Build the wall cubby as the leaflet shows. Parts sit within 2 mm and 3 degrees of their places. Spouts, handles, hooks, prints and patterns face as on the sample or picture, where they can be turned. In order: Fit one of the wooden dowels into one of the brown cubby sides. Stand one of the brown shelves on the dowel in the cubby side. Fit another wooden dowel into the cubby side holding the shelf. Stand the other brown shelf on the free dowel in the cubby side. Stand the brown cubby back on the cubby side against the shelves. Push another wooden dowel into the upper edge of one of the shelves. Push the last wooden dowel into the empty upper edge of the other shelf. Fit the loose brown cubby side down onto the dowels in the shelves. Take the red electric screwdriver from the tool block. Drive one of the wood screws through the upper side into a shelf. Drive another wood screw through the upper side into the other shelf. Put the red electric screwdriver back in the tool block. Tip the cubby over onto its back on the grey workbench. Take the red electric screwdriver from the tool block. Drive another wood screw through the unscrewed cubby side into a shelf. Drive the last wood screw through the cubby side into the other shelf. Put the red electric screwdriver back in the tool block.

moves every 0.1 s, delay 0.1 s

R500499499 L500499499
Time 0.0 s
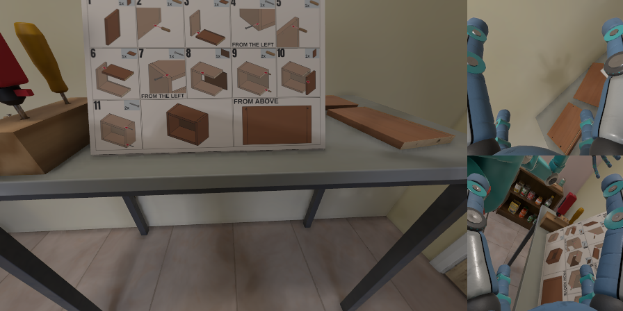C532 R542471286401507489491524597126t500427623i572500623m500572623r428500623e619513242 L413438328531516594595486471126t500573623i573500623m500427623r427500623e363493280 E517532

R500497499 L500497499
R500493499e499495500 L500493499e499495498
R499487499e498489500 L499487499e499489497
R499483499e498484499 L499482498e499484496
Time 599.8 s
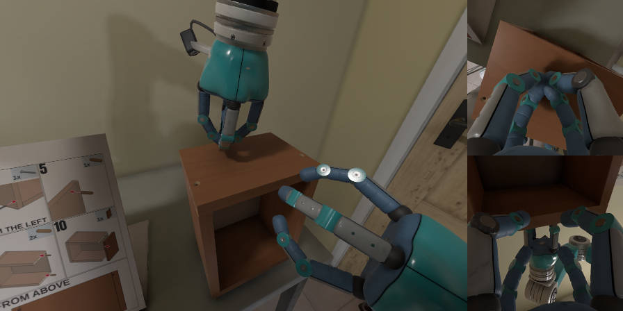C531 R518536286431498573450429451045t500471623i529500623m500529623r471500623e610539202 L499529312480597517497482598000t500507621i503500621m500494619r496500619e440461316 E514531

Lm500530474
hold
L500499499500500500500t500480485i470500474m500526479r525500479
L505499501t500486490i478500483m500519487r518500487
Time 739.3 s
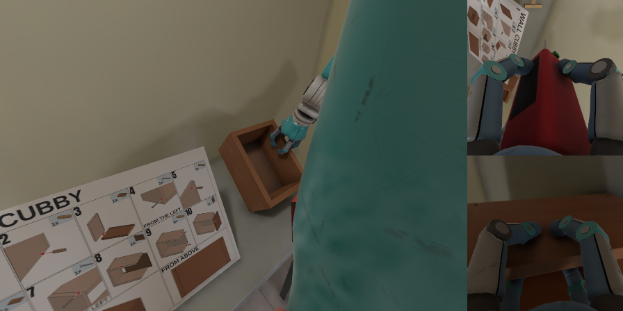C532 R539573381478592532480528406019t500485622i515500623m500518623r482500622e582459352 L400475240491582557401500484035t500524622i524500623m500476622r476500622e396467147 E440532

R491501512493500495500i465502471r534502473
R491501512493500494500i465502471r535502473 Lt500473485i461501473r537501475
R491503513492500494500i465502471r535502472 Li461501473r537501475
R491505515491499493500i465502471r535502472 Li461501473r537501475
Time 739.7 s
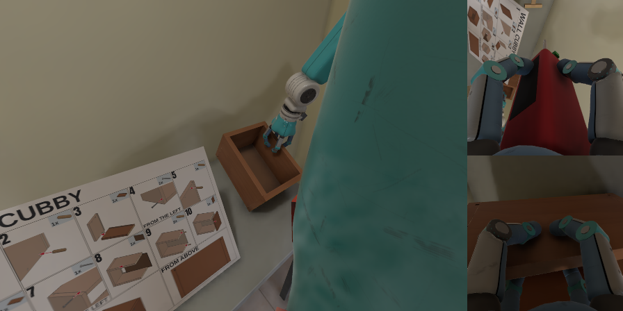C532 R535575387487597520482518403019t500485622i515500622m500518623r482500622e579464355 L400475240491582557401500484035t500525622i524500623m500476622r476500622e396467147 E440532

R490506515490499493500i465502471r535502472e482519510 Li461501473r537501475
R490507514490500493500i465502471r535502472e479519510 Li461501473r537501475
R490507513491500493500i465502471r535502472 Li461501473r537501475
R491507512492499494500i465502471r535502472 Li461501473r537501475
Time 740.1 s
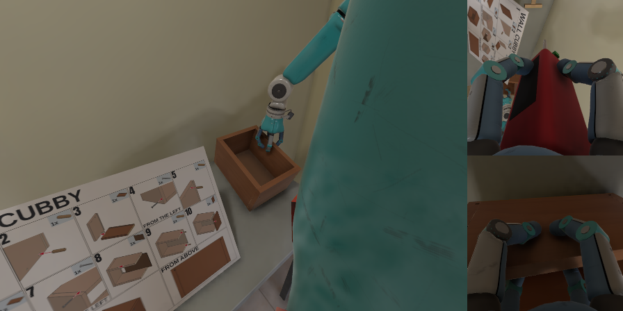C532 R531579392497600506483505402019t500485622i515500622m500518623r482500622e570473359 L400475240491582557401500484035t500525622i524500623m500476622r476500622e396467147 E440532

R493506510493499495500i465502471r535502472 Li461501473r537501475
R495504507495500496500i465502471r535502472 Li461501473r537501475
R496503506496500497500i465502471r535502472 Li461501473r537501475
R497502506496500498500i465502471r535502472 Li461501473r537501475
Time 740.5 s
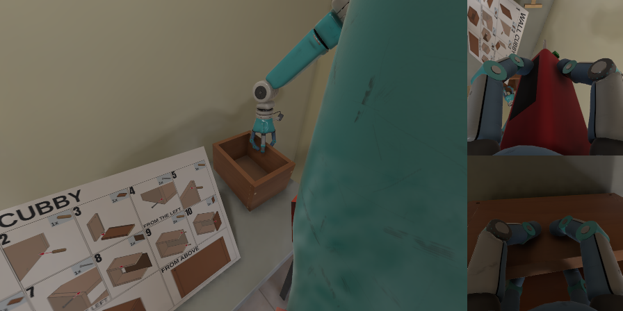C532 R528584396506600493483494402019t500485622i515500622m500518623r482500622e562482361 L400475240491582557401500484035t500525622i524500623m500476622r476500622e396467147 E440532

R497503506496500498500i465502471r535502472 Li461501473r537501475
R497503505496500497500i465502471r535502472 Li461501473r537501475
R496503505496499497500i465503471r535503472 Li461501473r537501475
R496503505496499498500i465503471r535503472 Li461501473r537501475
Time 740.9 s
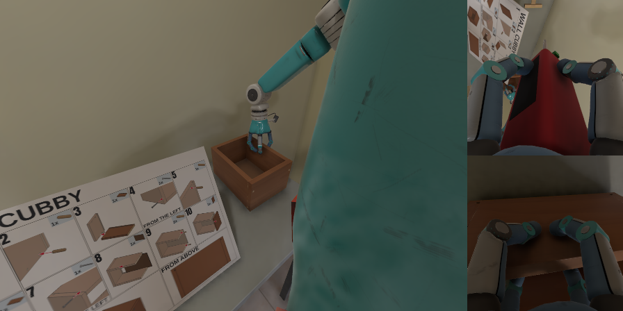C532 R527586398511598486483488402019t500485622i515500622m500518623r482500622e555489361 L400475240491582557401500484035t500525622i524500623m500476622r476500622e396467147 E440532

R497504505496500498500i465503471r535503472 Li461501473r537501475
R497504505496500498500t500523485i465503471r535503472 Li461501473r537501475
R497502503497500499500i465503471r535503472 Li461501473r537501475
Ri465503471r535503472 Li461501473r537501475
